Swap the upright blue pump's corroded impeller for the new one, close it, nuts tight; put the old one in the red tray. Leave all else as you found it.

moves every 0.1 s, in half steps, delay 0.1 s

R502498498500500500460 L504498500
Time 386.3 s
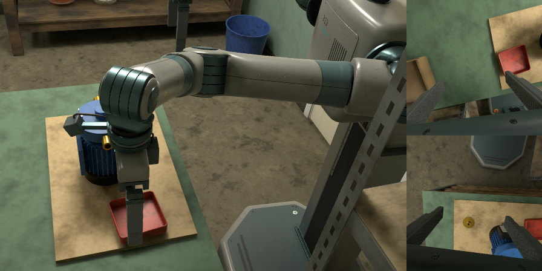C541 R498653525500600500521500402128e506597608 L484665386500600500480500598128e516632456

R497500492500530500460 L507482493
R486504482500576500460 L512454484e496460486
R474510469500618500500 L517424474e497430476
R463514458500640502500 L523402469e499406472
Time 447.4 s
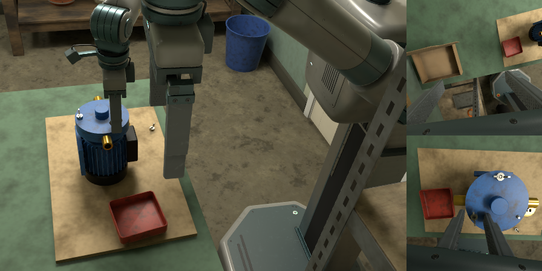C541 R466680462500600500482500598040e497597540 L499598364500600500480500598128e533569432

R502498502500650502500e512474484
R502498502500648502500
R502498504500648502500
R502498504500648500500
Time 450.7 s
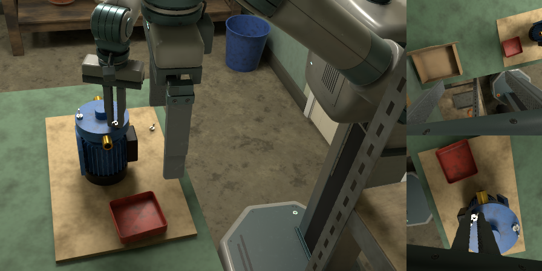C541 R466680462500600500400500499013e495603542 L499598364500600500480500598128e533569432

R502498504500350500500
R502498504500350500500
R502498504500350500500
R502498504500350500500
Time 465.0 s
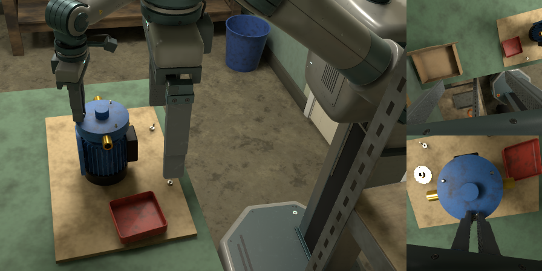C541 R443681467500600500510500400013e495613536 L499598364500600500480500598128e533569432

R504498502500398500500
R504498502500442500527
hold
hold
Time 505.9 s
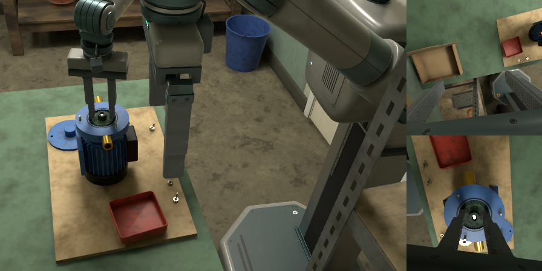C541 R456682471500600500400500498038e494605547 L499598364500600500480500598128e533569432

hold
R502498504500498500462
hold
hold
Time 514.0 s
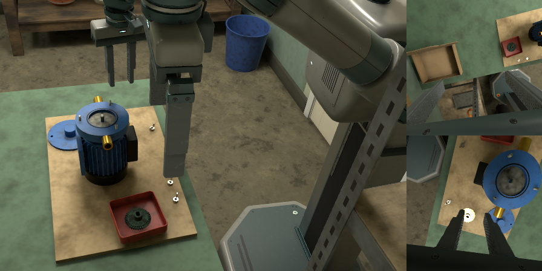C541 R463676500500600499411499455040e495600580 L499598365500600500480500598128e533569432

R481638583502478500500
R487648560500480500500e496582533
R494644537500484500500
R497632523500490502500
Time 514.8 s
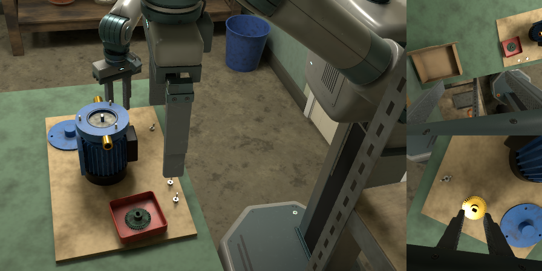C541 R459717519500600500420500441040e495623591 L499598365500600500480500598128e533569432

R502506500
hold
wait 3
R502498498
R502498496
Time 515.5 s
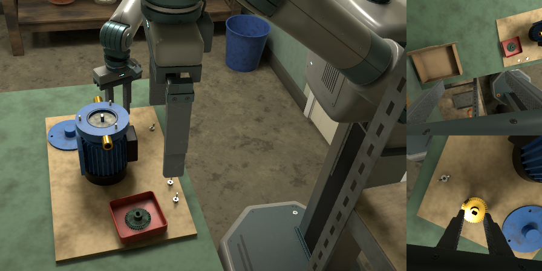C541 R459720519500600500420500441040e494625591 L499598365500600500480500598128e533569432

hold
hold
hold
hold
R504514502
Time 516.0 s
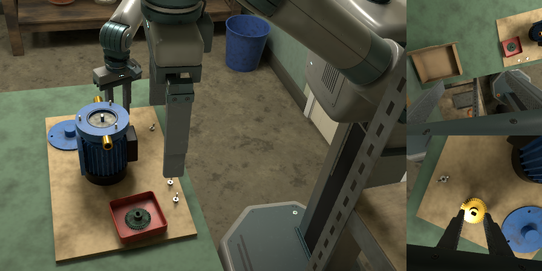C541 R458720518500600500420500441040e494625591 L499598365500600500480500598128e533569432

R504528502
R504540502
R502538502
R502528502
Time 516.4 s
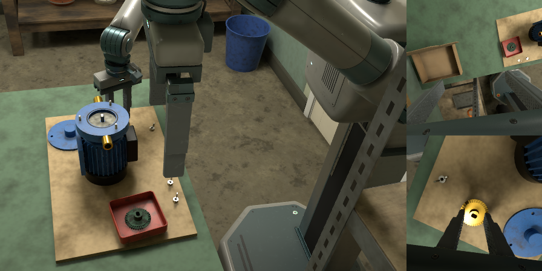C541 R459725518500600500420500441040e494627590 L499598365500600500480500598128e533569432

hold
hold
hold
R502498500500500500460
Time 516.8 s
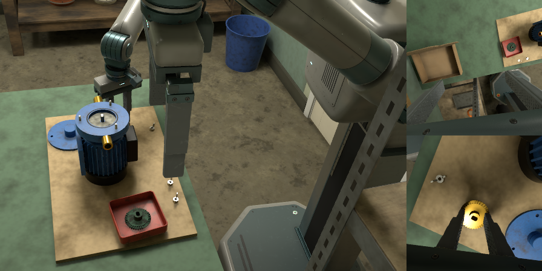C541 R459728518500600500420500441040e494629590 L499598365500600500480500598128e533569432

hold
hold
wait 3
R502480500
R502462500
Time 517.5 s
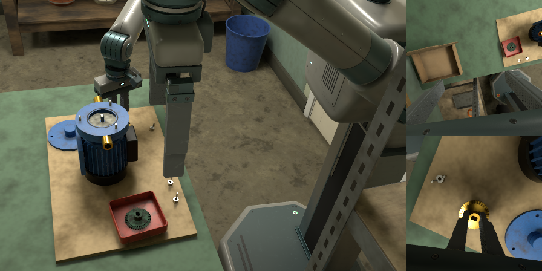C541 R459728518500600500420500441021e494629590 L499598365500600500480500598128e533569432

R502434500500502500500
R504412500500506500500e502448504
R504386498500526500500
R503366494500548500500
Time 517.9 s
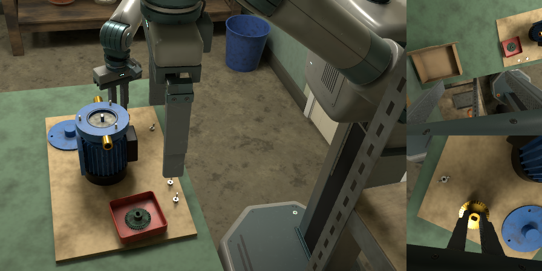C541 R459718518500600500418500442021e494625591 L499598365500600500480500598128e533569432

R503354488500566500500
R502350480500574500500
R500348468500576500500
R499352456500576500500e505418455
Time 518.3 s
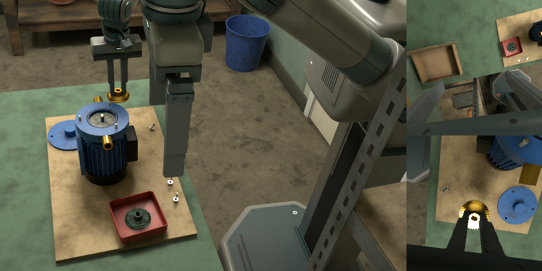C541 R459695516500600500403500474021e496612592 L499598365500600500480500598128e533569432

R498364434500576500500e500424432
R496380412500576500500e497430408
R495412384500576500500e492450382
R495444366500576500500e490470362
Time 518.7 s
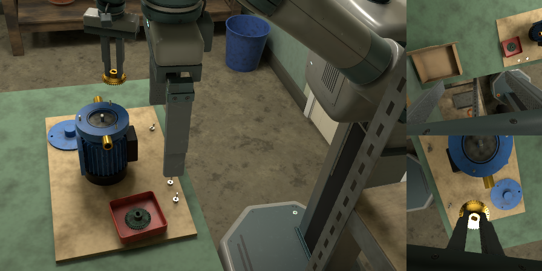C541 R458674505500600500401500517021e496599583 L499598365500600500480500598128e533569432

R493474356500576502500e493486350
R494490358500576502500e497498351
R494506376500576502500e501510365
R496520400498572502500e502518391
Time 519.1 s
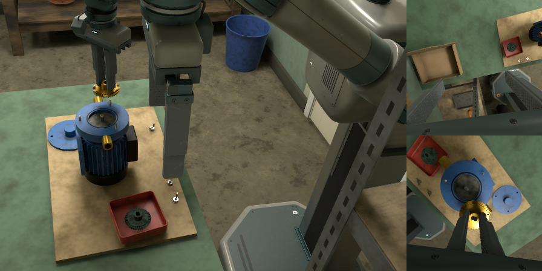C541 R457669482500600501418500557021e495594561 L498598364500600500480500598128e533569432

R498532434498556502500e501522425
R500536464498538502500
R501528488
hold
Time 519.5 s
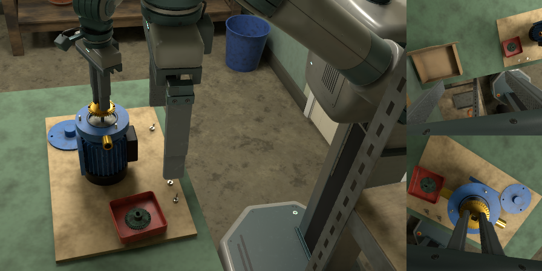C541 R456674471500600500439500579021e496596547 L499598364500600500480500598128e533569432

hold
hold
hold
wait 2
R502498504
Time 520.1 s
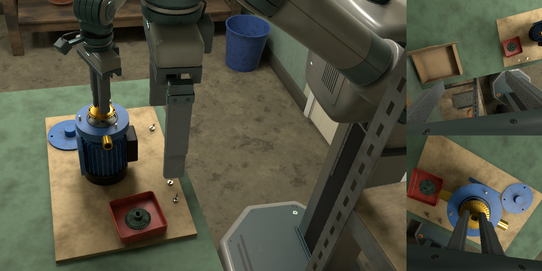C541 R456676471500600500440500580021e496598546 L499598364500600500480500598128e533569432

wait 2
R505502506
R505508506
R505512506
R502512504
R502510502
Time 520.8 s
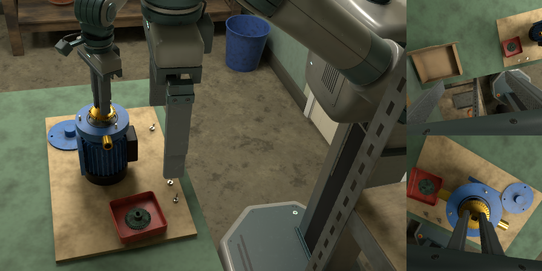C541 R456677471500600500440500580021e495598547 L499598364500600500480500598128e533569432

R502508502
R502506504
hold
R502500504
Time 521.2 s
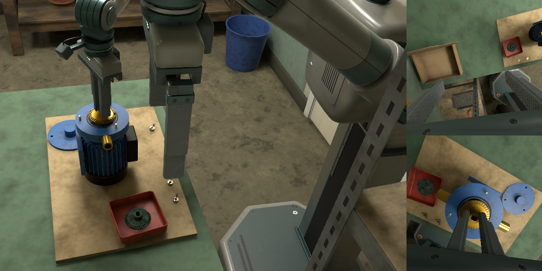C541 R456679471500600500440500580021e495599547 L499598364500600500480500598128e533569432

hold
hold
R502508504
R502516504
R502522504
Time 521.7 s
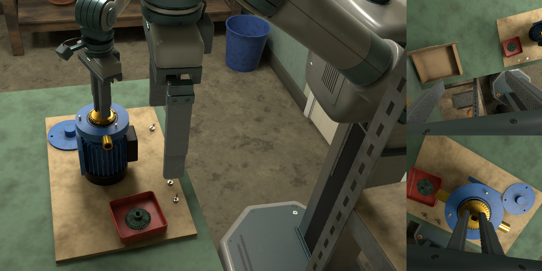C541 R456680471500600500440500580021e495600547 L499598364500600500480500598128e533569432

R502518504
R502510504
R502504504500500500517
hold
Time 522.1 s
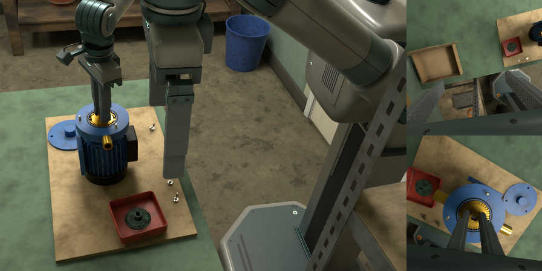C541 R456683471500600500440500580021e495601547 L499598364500600500480500598128e533569432

R502502502
hold
hold
hold
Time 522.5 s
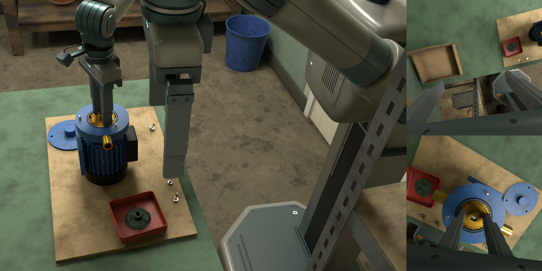C541 R456684471500600500440500580038e494602547 L499598364500600500480500598128e533569432

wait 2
R502494502
R502478502
R502458502
R502438502
R501428506500500500518
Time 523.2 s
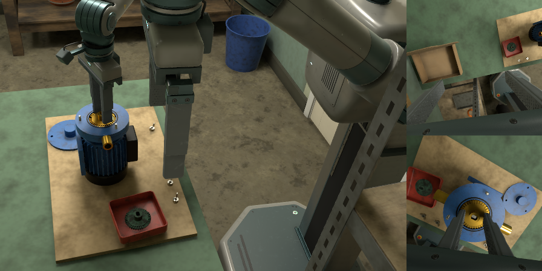C541 R456682471500600500440500580038e495600547 L499598364500600500480500598128e533569432

R486434522
R465446542500502500500
R438468572
R416484592
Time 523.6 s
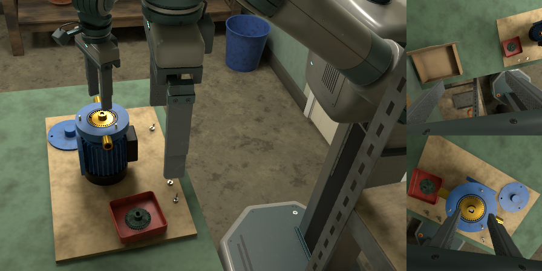C541 R454671474500600500440500580056e496596548 L499598364500600500480500598128e533569432

R404504606
R402520610
R409552601
R424582589500502502500
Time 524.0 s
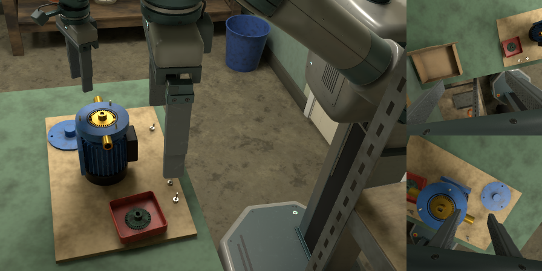C541 R439670489500600500441501581056e494599555 L499598365500600500480500598128e533569432

R442616569
R456634551
R472644533
R482646522e490588481
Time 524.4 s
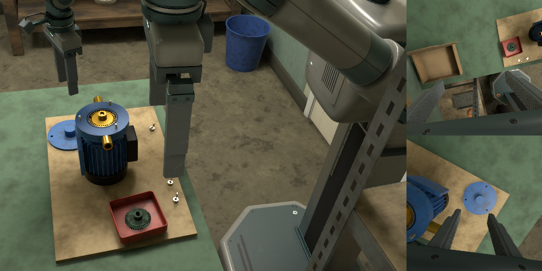C541 R428686501500600499441501581056e492610558 L499598365500600500480500598128e533569432

R491638513500502502500
R497622506
R500598504
R502576502
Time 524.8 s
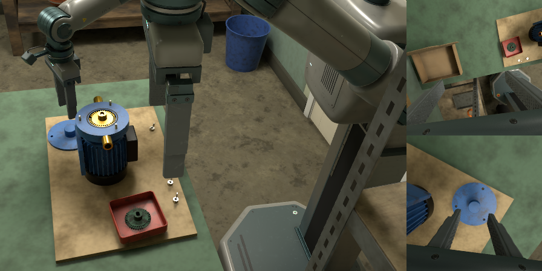C541 R425707504500600500442500581056e490623557 L499598365500600500480500598128e534569432

R504548502500500500500
hold
hold
hold
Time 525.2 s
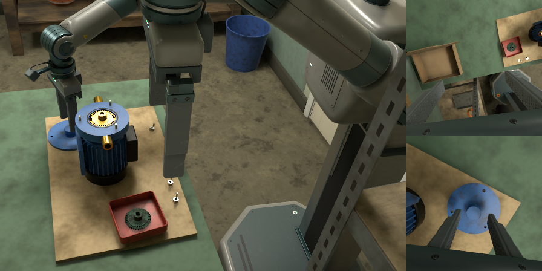C541 R425720504500600500442500582056e490630555 L499598365500600500480500598128e534569432

hold
R502498502
R502500502
R502516500
R502532498
R504544498
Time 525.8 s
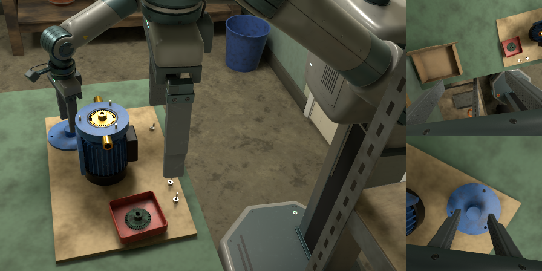C541 R425720504500600500442500582056e490630555 L499598365500600500480500598128e534569432

R502544500
R502530502
R502514502
hold
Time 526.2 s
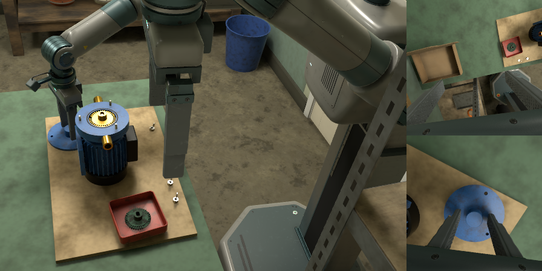C541 R425727504500600500442500582056e491635553 L499598364500600500480500598128e534569432

hold
R504498502500500500460
R504498502500500500460
R504498502500500500461
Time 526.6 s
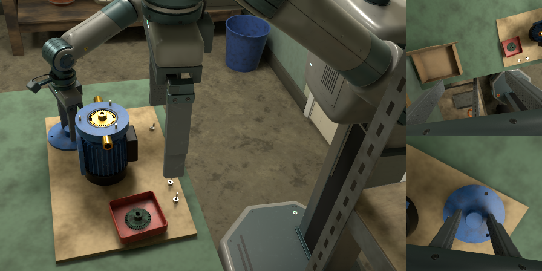C541 R425728504500600500442500582039e491636553 L499598365500600500480500598128e534569432

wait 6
R506498501
hold
hold
hold
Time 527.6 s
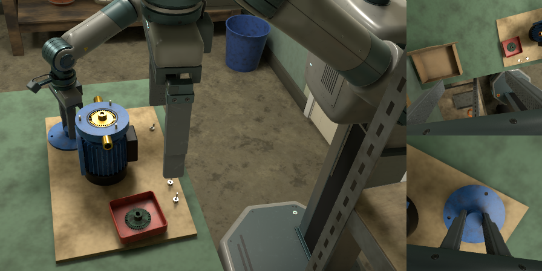C541 R425728504500600500442500582033e491635553 L499598365500600500480500598128e534569432

R504480500
R504460500
R502428500
R502398502
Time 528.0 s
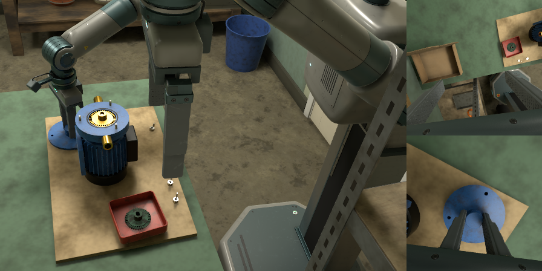C541 R425727503500600500442500581033e491635553 L498598365500600500480500598128e534569432

R504366502
R506344499
R509330493
R515328488
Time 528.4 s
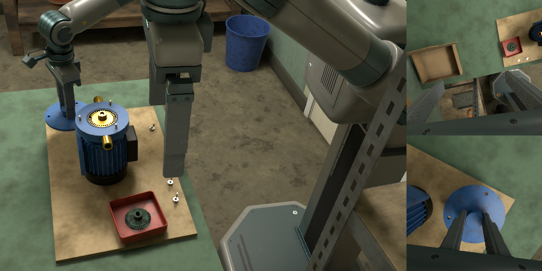C541 R425709504500600500442500582033e491623557 L499598365500600500480500598128e534569432

R522328481
R531332472e516410484
R547342454e517412474
R563360436e520420467
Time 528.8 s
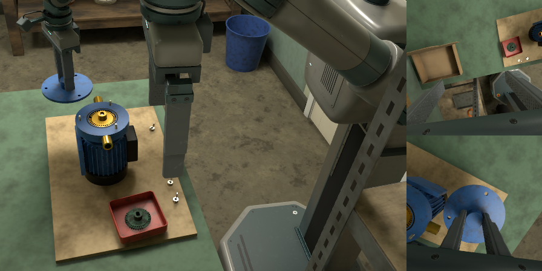C541 R427682501500600500442500582033e492608557 L498598365500600500480500598128e534569432

R585396414e520436461
R601434396e517454456
R610466387e514468448
R610492387e512482444
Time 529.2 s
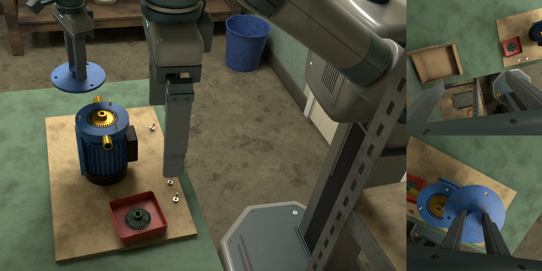C541 R441664486500600500442500582033e495595554 L499598365500600500480500598128e533569432

R588524409e504504451
R563554438e498522464
R535566470
R517560490
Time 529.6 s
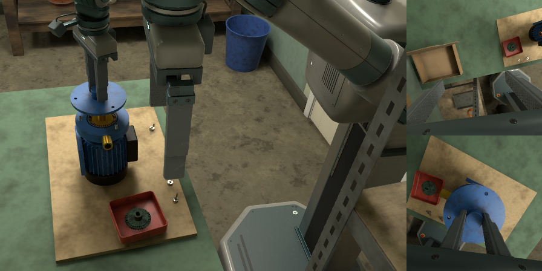C541 R455668471500600500442500582033e497593547 L499598364500600500480500598128e533569432

R506536499
hold
hold
hold
